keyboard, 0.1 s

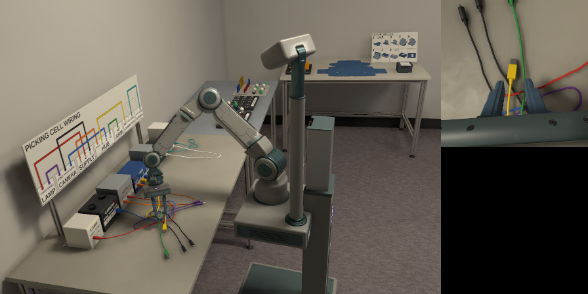R -318 916 1295, 10 90 -43, -97 0 -23, 29. Base. Camera 980, -3 44 90, 100 8 0

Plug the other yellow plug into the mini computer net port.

-
